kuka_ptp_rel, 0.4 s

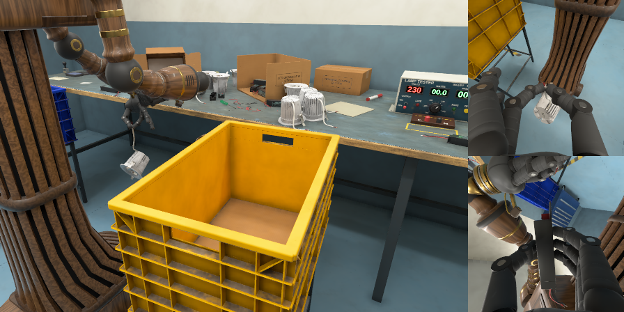R joints -2 2 84 77 -107 137, 348 -36 888, -32 92 -21, -78 -38 -50, 20, tips 0 -20 145, 23 17 146, 0 17 146, -23 18 146. L joints 22 -7 40 24 -108 -63, 357 60 735, -70 -42 -58, -45 89 -11, 0, tips 0 8 144, 23 -78 145, 0 -7 147, -23 -80 145. Torso joints 862. Camera -515 -956 1172, 78 46 -42, 51 -86 0

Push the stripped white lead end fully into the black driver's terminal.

R: PTP_REL {A1 -3.14, A2 -3.69, A3 -3.09, A4 -2.79, A5 1.78, A6 3.35}
R: GRIP(4.7)
L: PTP_REL {A1 3.16, A2 -0.67, A3 -13.95, A4 5.69, A5 1.94, A6 3.67}
L: GRIP(0.1)
